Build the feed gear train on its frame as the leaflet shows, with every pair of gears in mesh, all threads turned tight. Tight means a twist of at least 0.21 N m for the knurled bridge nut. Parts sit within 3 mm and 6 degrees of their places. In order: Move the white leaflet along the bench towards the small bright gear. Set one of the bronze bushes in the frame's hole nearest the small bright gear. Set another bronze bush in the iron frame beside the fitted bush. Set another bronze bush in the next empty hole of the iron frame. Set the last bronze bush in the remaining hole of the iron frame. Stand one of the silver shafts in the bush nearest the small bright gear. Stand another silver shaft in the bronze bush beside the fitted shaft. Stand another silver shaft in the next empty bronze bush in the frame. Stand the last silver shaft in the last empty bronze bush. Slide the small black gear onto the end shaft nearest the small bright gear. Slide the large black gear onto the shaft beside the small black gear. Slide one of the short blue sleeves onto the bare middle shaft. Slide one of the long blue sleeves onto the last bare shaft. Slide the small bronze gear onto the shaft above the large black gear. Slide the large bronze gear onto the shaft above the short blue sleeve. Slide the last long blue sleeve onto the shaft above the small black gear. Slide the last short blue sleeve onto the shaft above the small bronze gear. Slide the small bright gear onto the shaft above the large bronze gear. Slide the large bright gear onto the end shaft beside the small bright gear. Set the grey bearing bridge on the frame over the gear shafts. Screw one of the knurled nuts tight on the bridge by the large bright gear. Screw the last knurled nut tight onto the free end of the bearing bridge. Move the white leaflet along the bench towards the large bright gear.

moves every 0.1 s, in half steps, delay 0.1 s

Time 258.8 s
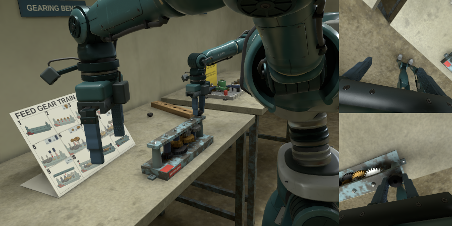C518 R525589523499600499566501575031e590522562 L470552365500600500512500599110e525486315

hold
R500500500500508500500
R500500500500548500500e497496501
R500500500500588500500
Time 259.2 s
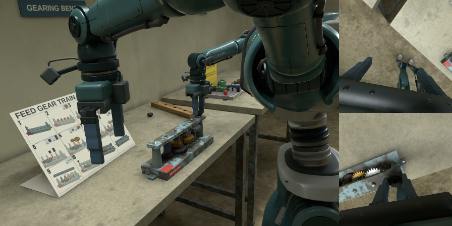C518 R525589523499600499570501571031e590522562 L470552365500600500512500599110e525486315

R500500500500608500500
R500500500500614500500
R500500500500614500500e497498501
R500500500500614500500
